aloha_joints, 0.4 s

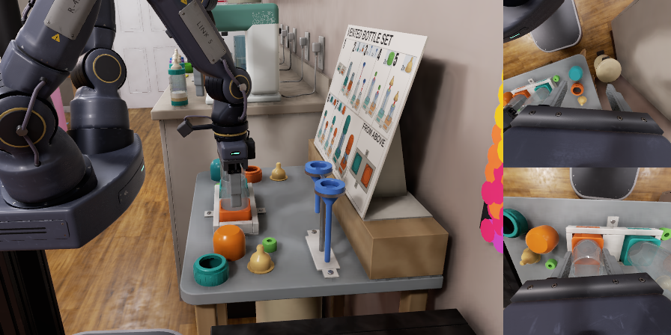R joints -29 42 -13 114 -19 33 26, 398 -88 73, 0 -1 -100, -17 99 0, 56. L joints 40 1 45 122 -23 62 -4, 326 243 231, 0 0 -100, 34 94 0, 75. Torso joints 536. Base. Camera 439 -873 432, 0 93 -36, 100 -1 -3
[0.702, 0.011, 0.779, 2.126, -0.408, 1.076, -0.066, 0.68, -0.499, 0.739, -0.227, 1.983, -0.340, 0.576, 0.449, 0.51, 0.536, 0.000, 0.000, 0.000]

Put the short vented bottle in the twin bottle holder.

[0.702, 0.013, 0.779, 2.127, -0.410, 1.073, -0.064, 0.68, -0.495, 0.756, -0.227, 1.974, -0.340, 0.570, 0.448, 0.68, 0.537, 0.000, 0.000, 0.000]
